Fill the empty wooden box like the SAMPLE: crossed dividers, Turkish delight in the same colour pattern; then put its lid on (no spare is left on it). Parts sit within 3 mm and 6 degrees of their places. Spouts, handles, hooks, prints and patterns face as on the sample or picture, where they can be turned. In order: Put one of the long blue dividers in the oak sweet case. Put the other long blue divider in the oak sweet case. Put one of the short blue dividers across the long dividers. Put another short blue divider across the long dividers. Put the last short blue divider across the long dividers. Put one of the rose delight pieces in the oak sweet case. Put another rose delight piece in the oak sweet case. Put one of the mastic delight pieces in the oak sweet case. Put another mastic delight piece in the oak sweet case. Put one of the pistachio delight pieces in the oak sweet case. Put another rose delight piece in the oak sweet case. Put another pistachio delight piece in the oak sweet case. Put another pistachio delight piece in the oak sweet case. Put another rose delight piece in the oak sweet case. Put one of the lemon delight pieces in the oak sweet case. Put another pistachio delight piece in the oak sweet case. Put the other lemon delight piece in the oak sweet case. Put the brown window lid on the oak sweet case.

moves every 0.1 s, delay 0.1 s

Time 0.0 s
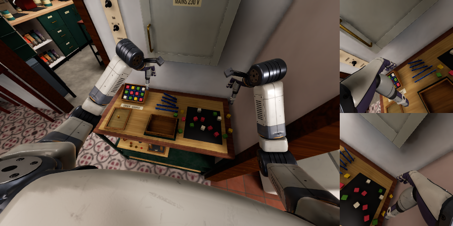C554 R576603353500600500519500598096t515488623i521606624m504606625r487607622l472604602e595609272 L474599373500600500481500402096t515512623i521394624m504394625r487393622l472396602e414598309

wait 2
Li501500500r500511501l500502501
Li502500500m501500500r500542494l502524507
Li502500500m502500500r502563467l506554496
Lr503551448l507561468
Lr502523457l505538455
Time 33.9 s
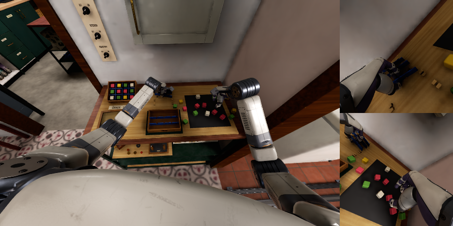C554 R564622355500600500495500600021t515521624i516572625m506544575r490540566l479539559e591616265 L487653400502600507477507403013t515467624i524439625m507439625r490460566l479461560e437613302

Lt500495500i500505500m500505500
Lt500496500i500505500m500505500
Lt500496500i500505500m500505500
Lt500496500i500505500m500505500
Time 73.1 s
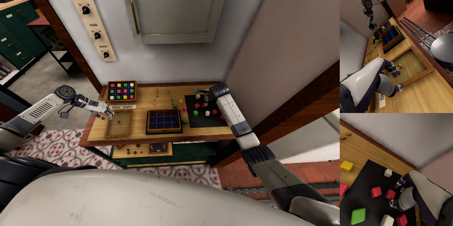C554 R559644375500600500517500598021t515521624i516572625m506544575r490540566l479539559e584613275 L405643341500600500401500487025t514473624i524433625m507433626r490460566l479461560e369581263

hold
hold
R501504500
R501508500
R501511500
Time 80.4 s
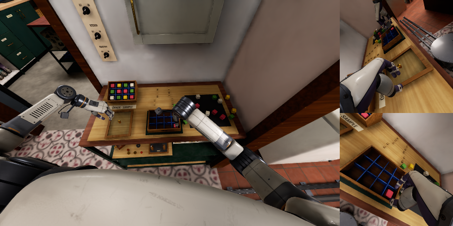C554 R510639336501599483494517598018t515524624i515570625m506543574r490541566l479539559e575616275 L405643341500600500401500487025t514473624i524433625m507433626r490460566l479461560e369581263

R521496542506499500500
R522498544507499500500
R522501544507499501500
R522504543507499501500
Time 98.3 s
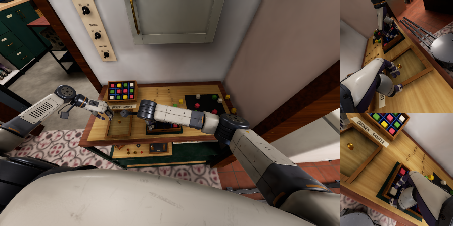C554 R473643329501597477495523597018t515524625i515570626m506544573r490540566l478539559e556593297 L405643341500600500401500487025t514473624i524433625m507433626r490460566l479461560e369581263

R500493499506500500500
hold
hold
hold
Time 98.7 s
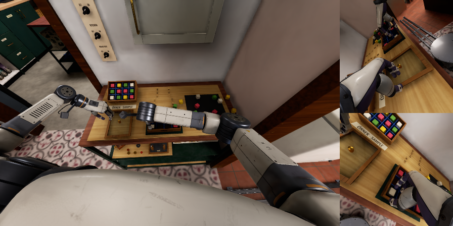C554 R473641329501598482495518598018t515524625i515570626m506544574r490540566l478539559e556593298 L405643341500600500401500487025t514473624i524433625m507433626r490460566l479461560e369581263

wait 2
R505497505
R512495511
R525493521501499500500
R536494529t500498500i500502500
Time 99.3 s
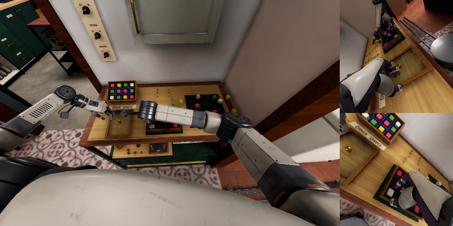C554 R476640332501598482495518598018t515524625i515570626m506544574r490540566l478539559e560592298 L405643341500600500401500487025t514473624i524433625m507433626r490460566l479461560e369581263

R545495536502498501500e538489501
R549497540503498501500e540487500
R550498541504498500500
R550499541504498500500
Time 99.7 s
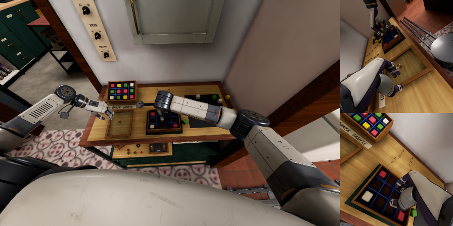C554 R493638347501599485492515599021t515522625i515572626m506544574r490540566l478539559e575588298 L405643341500600500401500487025t514473624i524433625m507433626r490460566l479461560e368581263

R550499541504497500500
R550500541504497501500
R550501541504498501500
R551502541504498501500e521491496
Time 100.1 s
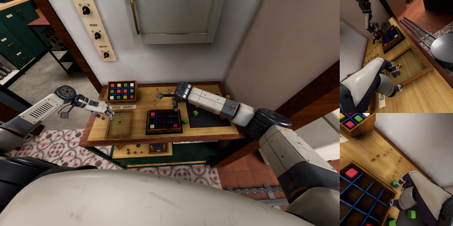C554 R513638363501600491488509599021t515522625i515572626m506544574r490540566l478539559e586585296 L405643341500600500401500487025t514473624i524433625m507433626r490460566l479461560e369581263

R550503540503498500500
R550503541504498500500
R550505541504498500500
R549506540504498501500
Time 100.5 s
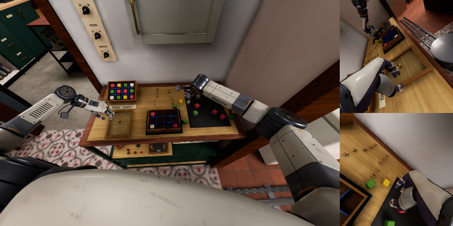C554 R532639379500600495485505599021t515522625i515572626m506544574r490540566l478539559e591582295 L405643341500600500401500487025t514473624i524433625m507433626r490460566l479461560e369581263

R545508536504498501500
R537510530503498500500
R524511520
R514510512
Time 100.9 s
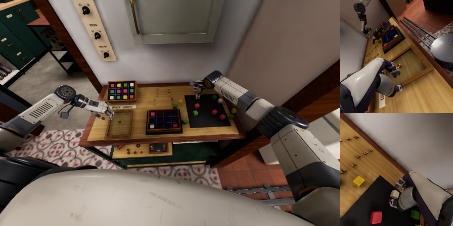C554 R549643393500600499483501598021t515522625i515572626m506544574r490540566l478539559e589582296 L405643341500600500401500487025t514473624i524433625m507433626r490460566l479461560e368581263

R506506505501500500500
hold
R500500500501500500500
hold
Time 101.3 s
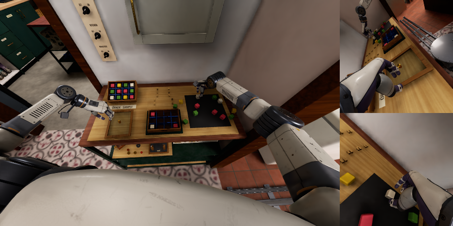C554 R551645395500600500482500598021t515522625i515572626m506544574r490540566l478539559e588582296 L405643341500600500401500487025t514473624i524433625m507433626r490460566l479461560e369581263

hold
hold
hold
R500504500
R499508500
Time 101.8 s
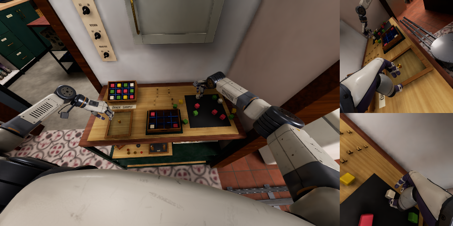C554 R551645395500600500482500598021t515522625i515572626m506544574r490540566l478539559e588583296 L405643341500600500401500487025t514473624i524433625m507433626r490460566l479461560e369581263

R499511500
R499509500
R500506500
hold
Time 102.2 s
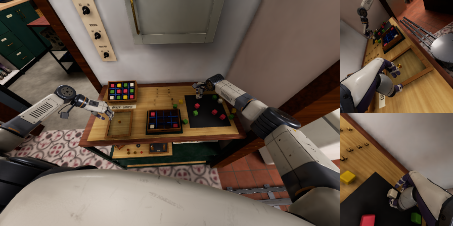C554 R551648395500600500482500598021t515522625i515572626m506544574r490540566l478539559e587584296 L405643341500600500401500487025t514473624i524433625m507433626r490460566l479461560e369581263

hold
Rt500507500i500493500
hold
Rt500506500i500493500
Rt500506500i500493500
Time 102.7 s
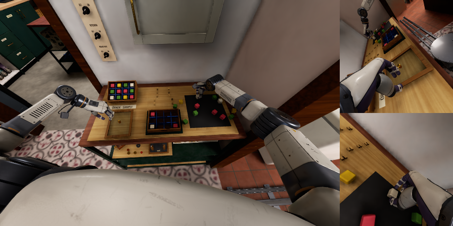C554 R551649395500600500482500598013t515527625i515566626m506544574r490540566l478539559e586584296 L405643341500600500401500487025t514473624i524433625m507433626r490460566l479461560e369581263

Rt500504499i500495499
Rt500506498i501493498m500500497r500500497l501500498
R500500500
R500496500m500500497r500500497l501500497e502495501
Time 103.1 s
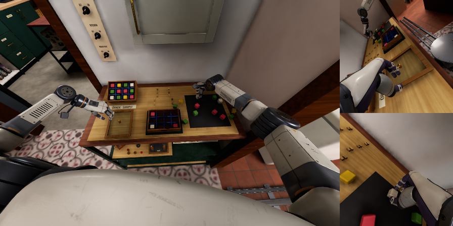C554 R551649395500600500482500598012t515527625i515564626m506544572r490540565l479539558e586584296 L405643341500600500401500487025t514473624i524433625m507433626r490460566l479461560e369581263

R500490500500499500500i500495498m500500497r500500497e505492501
R500480500500497500500
R499474499500493500500m500500497r500501498l500501498
R493474494500487500500
